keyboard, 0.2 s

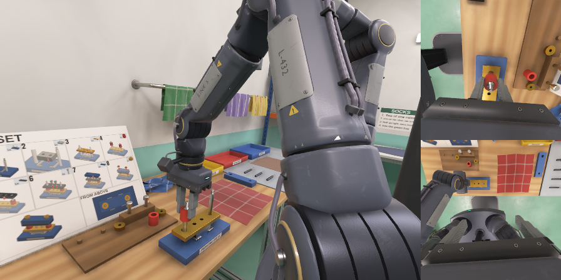R 136 -79 586, 0 100 0, 53 0 85, 110. L -36 296 511, 0 100 0, -80 0 60, 28. Base. Camera 406, 2 20 98, 100 -9 0

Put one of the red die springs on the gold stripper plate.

L> d1 f4 x27
